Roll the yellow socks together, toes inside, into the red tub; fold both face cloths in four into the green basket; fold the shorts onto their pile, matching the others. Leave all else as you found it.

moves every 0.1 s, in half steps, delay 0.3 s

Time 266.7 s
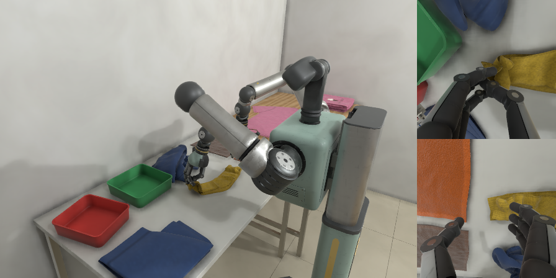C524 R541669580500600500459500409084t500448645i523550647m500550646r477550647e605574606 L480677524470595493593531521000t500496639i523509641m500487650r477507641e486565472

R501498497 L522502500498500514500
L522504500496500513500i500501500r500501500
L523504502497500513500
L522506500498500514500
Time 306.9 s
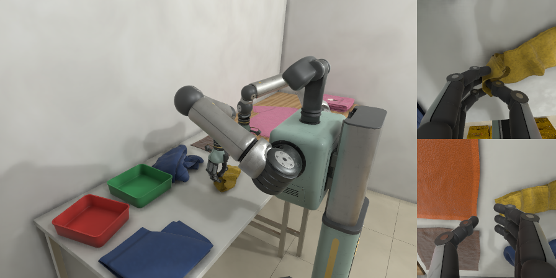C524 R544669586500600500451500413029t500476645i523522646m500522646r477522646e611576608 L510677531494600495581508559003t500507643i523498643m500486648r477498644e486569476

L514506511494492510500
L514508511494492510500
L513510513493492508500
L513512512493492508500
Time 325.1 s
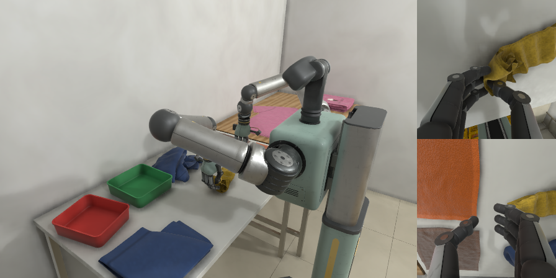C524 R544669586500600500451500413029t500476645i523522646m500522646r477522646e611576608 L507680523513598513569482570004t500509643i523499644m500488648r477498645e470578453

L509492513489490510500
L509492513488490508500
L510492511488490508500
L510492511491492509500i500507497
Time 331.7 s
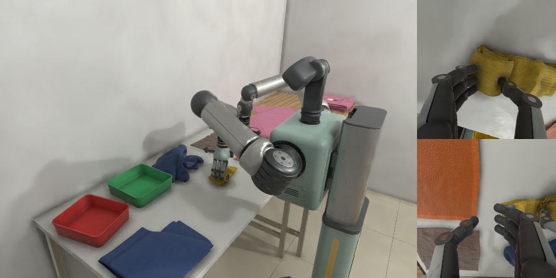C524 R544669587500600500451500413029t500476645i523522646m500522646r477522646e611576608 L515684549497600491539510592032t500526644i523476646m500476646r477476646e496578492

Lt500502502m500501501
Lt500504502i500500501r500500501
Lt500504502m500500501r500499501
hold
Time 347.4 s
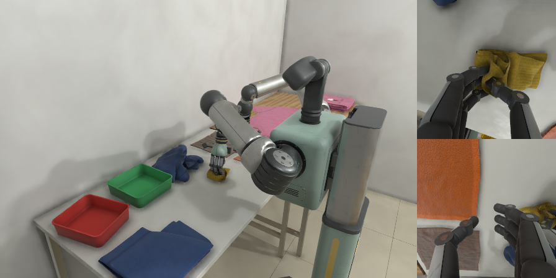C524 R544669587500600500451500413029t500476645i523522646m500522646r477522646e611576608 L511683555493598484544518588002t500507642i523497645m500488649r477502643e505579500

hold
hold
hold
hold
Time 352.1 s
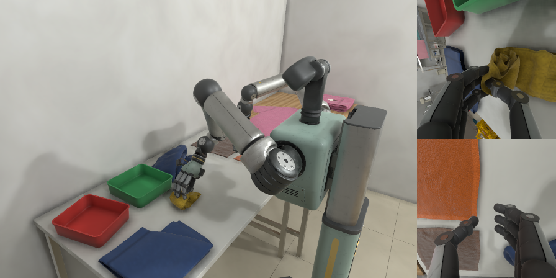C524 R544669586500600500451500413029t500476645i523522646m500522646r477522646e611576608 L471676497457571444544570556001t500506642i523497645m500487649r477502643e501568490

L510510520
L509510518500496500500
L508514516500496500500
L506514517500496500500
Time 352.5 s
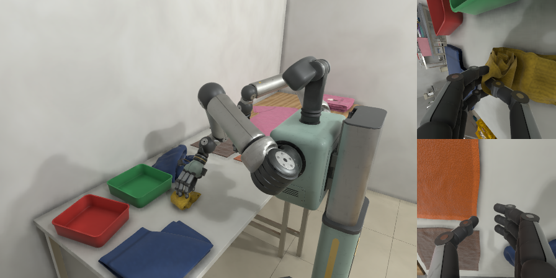C524 R544669587500600500451500413029t500476645i523522646m500522646r477522646e611576608 L473678501457568441541573555001t500506642i523497645m500487649r477502643e504572495

L509514518
L508516516500498500500
L505514511500496500500
L504512507
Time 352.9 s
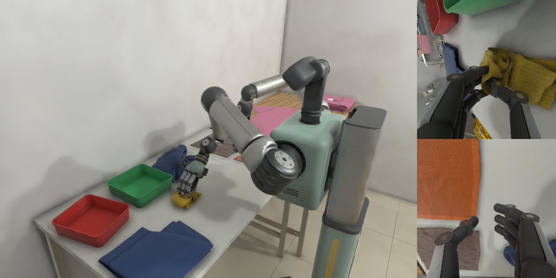C524 R544669586500600500451500413029t500476645i523522646m500522646r477522646e611576608 L475681505459568440539573556001t500506642i523497645m500487649r477502643e506576499

L502508504
L503506501
L502502499
hold
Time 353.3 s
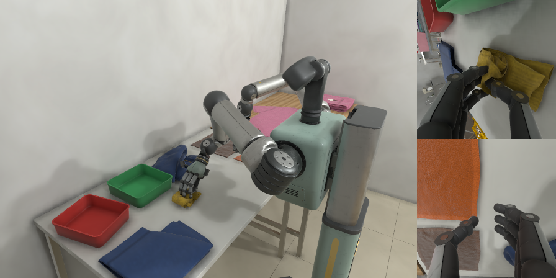C524 R544669587500600500451500413029t500476645i523522646m500522646r477522646e611576608 L476684509460568439538573557001t500506642i523497645m500487649r477502643e508580502

hold
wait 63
L501502497505500497500
L502500499511500495500t500490494i500502498m500514493r500498500
L503500501515500490500t500507501i500489501m500499497r500485503
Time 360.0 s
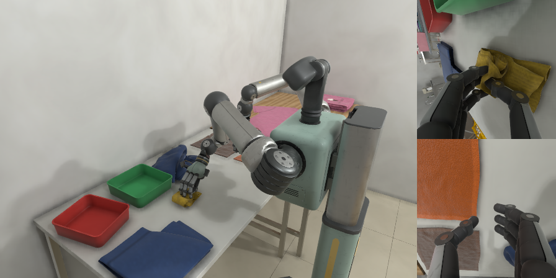C524 R544669586500600500451500413029t500476645i523522646m500522646r477522646e611576608 L476684509460568439538573557001t500506642i523497645m500487649r477502643e508581502

L503500501519500488500t500520503i500480502m500489498r500481503
L504498500519500488500t500523503i500479501m500487498r500476502
L505496502519500488500t500524503i500482501m500487499r500478501
L504498503519500488500t500521502i500492500m500493499r500486500
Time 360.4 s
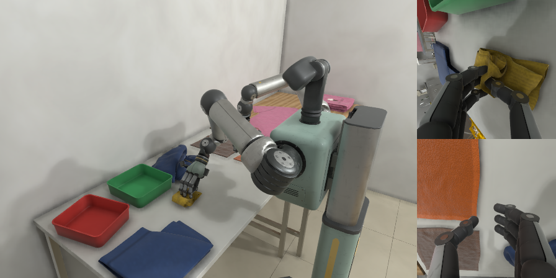C524 R544669587500600500451500413029t500476645i523522646m500522646r477522646e611576608 L476685509463573443540568561002t500506641i523494645m500486648r477498644e504578498

L503500501518500486500t500518502i500498500m500498500r500495500
L503500501518500486500t500514501r500501500
L503502501517500489500t500502501r500501500
L503502501513500491500t500492500i500503500m500503500r500503500
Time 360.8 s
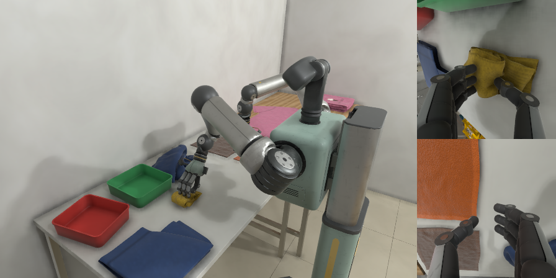C524 R544669586500600500451500413029t500476645i523522646m500522646r477522646e611576608 L477684511471584455546554571036t500526644i523472646m500473646r477472646e494571487

L503502501508500494500t500484497i500506499m500506499r500505499
Lt500483495i500508498m500508498r500507498
Lt500489497i500506499r500506499
Lt500496500m500503500
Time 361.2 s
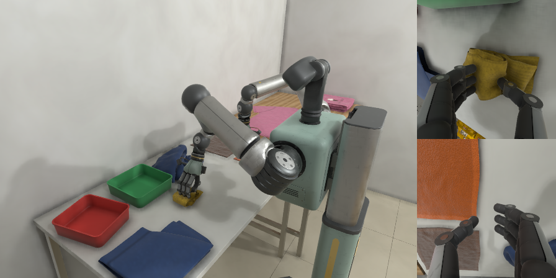C524 R544669586500600500451500413029t500476645i523522646m500522646r477522646e611576608 L478684511477590464550543576037t500528644i523473646m500474646r477473646e490569481

Lt500502502i500501501r500501501
L500498496
Lt500503502
L500498496t500503502r500500501
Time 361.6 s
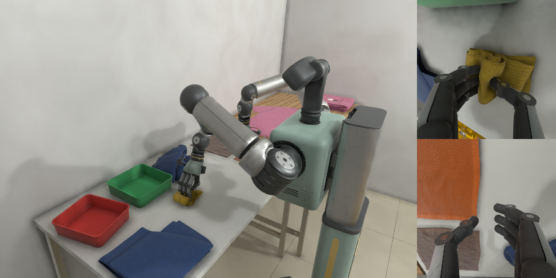C524 R544669587500600500451500413029t500476645i523522646m500522646r477522646e611576608 L478684512478591465550541576017t500515641i523480645m500480645r477480645e489569480

L499500494
Lt500502501i500499500
hold
Lm500500501
hold
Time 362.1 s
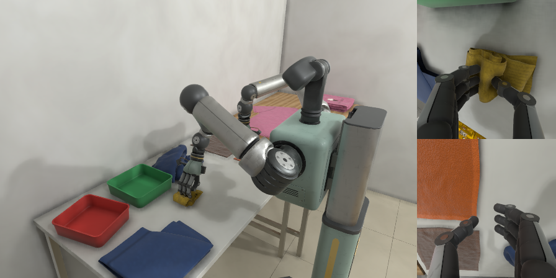C524 R544669587500600500451500413029t500476645i523522646m500522646r477522646e611576608 L478684511478591465550541576021t500519644i523480646m500480646r477479646e489569479

L502494499502500499500
L502488499504500498500
L503480501505500497500
L504472503507500496500
L504470503509500495500
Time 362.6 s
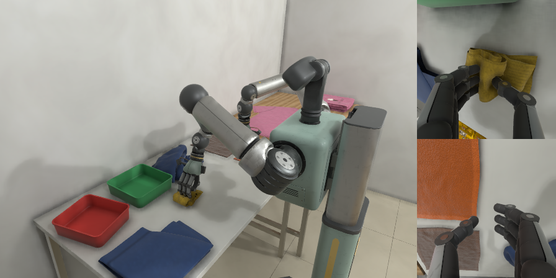C524 R544669587500600500451500413029t500476645i523522646m500522646r477522646e611576608 L478684511478592466550540577022t500519644i523479646m500480647r477479646e489569479

L504472500508500494500
L503476501506500495500t500506501i500497501m500497500r500498500
L503482501505500497500t500509501i500495501m500494500r500495500
L502490499r500495500
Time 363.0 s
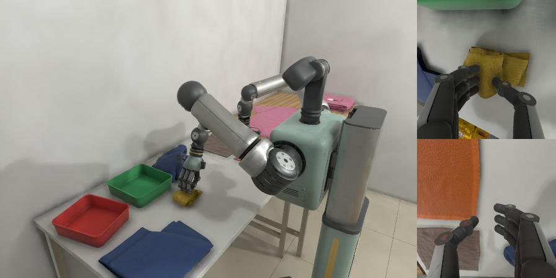C524 R544669586500600500451500413029t500476645i523522646m500522646r477522646e611576608 L479678512481594471551534579022t500519644i523479646m500480647r477479646e487565474

Lt500505500
L501498497i500498500
hold
hold
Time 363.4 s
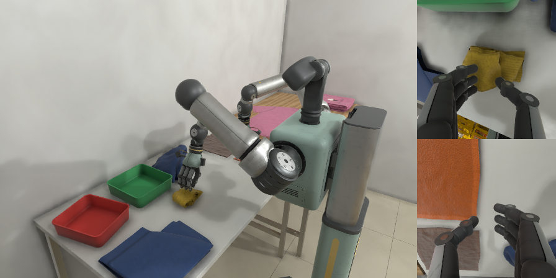C524 R544669587500600500451500413029t500476645i523522646m500522646r477522646e611576608 L479675513483595474552531580035t500527645i523475647m500475647r477475647e487563470

hold
hold
L502500499
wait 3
L495494491506502495500
L491490482513502491500
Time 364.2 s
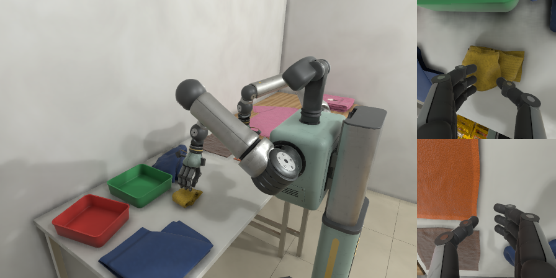C524 R544669587500600500451500413029t500476645i523522646m500522646r477522646e611576608 L479675513483595474552531580036t500528645i523474647m500474647r477474647e487563470

L484486472521502485500
L481484467527504482500e446512388
L481482467529506481500e445528378
L481484467526504480500
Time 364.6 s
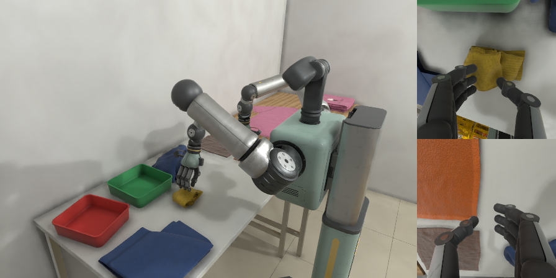C524 R544669587500600500451500413029t500476645i523522646m500522646r477522646e611576608 L478674511487597480554523581036t500528645i523474647m500474647r477474647e484562465

L482488469528504479500
L482492469529504481500e475544385
L482498469529504481500e479558392
L482504469526504480500e486558402
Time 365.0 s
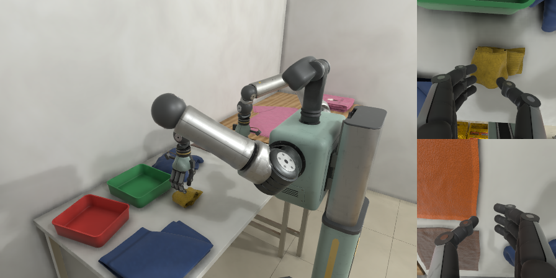C524 R544669586500600500451500413029t500476645i523522646m500522646r477522646e611576608 L474671505502600501558498581036t500528645i523474647m500474647r477474647e474565439

L485504474524504481500
L486504478520502483500
L491504482516502487500
L494502488512502492500e500530469
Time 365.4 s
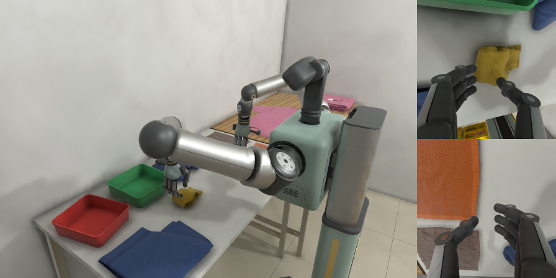C524 R544669586500600500451500413029t500476645i523522646m500522646r477522646e611576608 L469671498518596523558470576036t500528645i523474647m500474647r477474647e469579410

L496500493506502495500
hold
hold
hold
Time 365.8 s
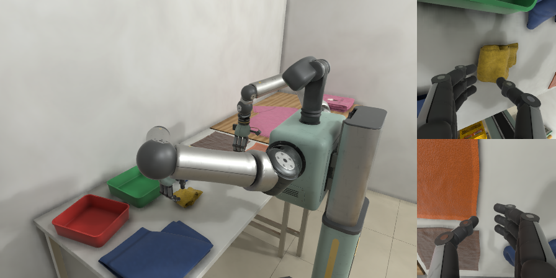C524 R544669586500600500451500413029t500476645i523522646m500522646r477522646e611576608 L468672495525592531557460572036t500528645i523474647m500474647r477474647e470584402

hold
hold
L504498500
hold
L503498501
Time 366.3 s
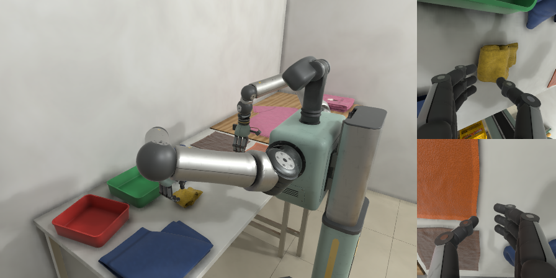C524 R544669586500600500451500413029t500476645i523522646m500522646r477522646e611576608 L467672495526591531557459572036t500528645i523474647m500474647r477474647e470585402

hold
hold
L504510503499502503500t500502500i500499500m500498500r500498500
L505522506496506504500t500503500i500497500m500497500r500497500
L509532509492510506500
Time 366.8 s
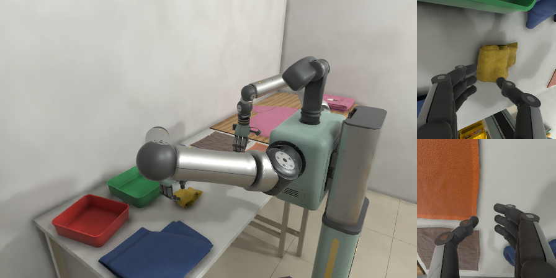C524 R544669586500600500451500413029t500476645i523522646m500522646r477522646e611576608 L468672496526591531557459572036t500528645i523474647m500474647r477474647e470585402

L511540512491512509500
L511542512494508505500
L509538509496504502500
L506532504
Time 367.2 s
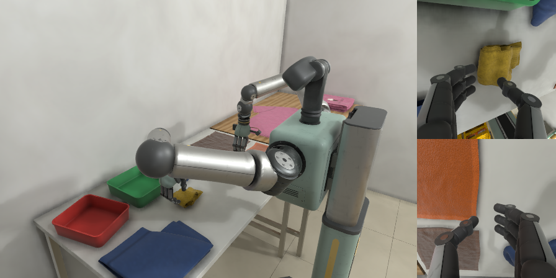C524 R544669586500600501451500413029t500476645i523522646m500522646r477522646e611576608 L469677497524593526562465570041t500530645i523472647m500472647r477472647e467585409

L505522502501500502500
L503510501
hold
L502498499
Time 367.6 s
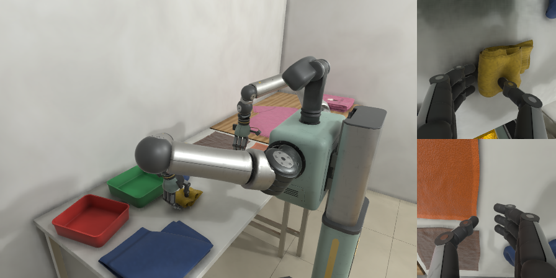C524 R544669586500600500451500413029t500476645i523522646m500522646r477522646e611576608 L470685499523595523565467569042t500530645i523471647m500471647r477471647e466587413

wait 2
Lt500498500i500503500m500502500r500502500
L502500499t500495500i500506500m500506500r500505500
hold
Lt500495500i500506500m500506500r500505500
Lt500495500i500506500m500506500r500505500
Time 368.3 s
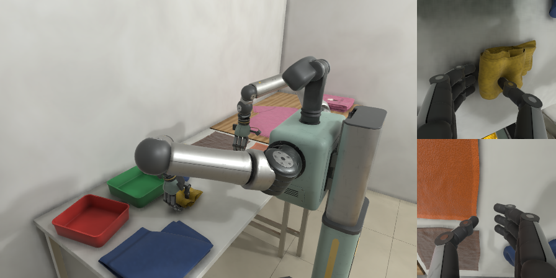C524 R544669586500600500451500413029t500476645i523522646m500522646r477522646e611576608 L470686499523595523565467569040t500530645i523472647m500472647r477472647e466588414

Lt500495500i500506500m500506500r500505500
Lt500495500i500506500m500506500r500505500
Lt500495500i500506500m500506500r500505500
Lt500495500i500506500m500506500r500505500
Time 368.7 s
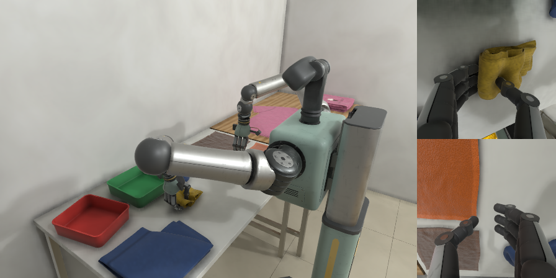C524 R544669586500600500451500413029t500476645i523522646m500522646r477522646e611576608 L471687499523595523565467569028t500525645i523479647m500479647r477478647e466588414

Lt500494500i500506500m500506500r500505500
Lt500494500i500506500m500506500r500505500
Lt500494499i500504499m500505499r500505500
Lt500493499i500503499r500505500
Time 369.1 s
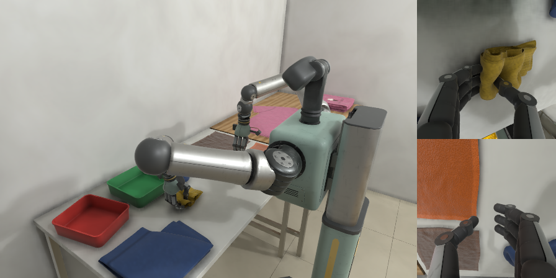C524 R544669586500600500451500413029t500476645i523522646m500522646r477522646e611576608 L471687499523595523565467569020t500522645i523485647m500484647r477483647e466588414

Lt500493499
Lt500493498i500504499m500505499r500502499
Lt500485494i500509497m500510497r500506497
Lt500478489i500513495m500514494r500510495
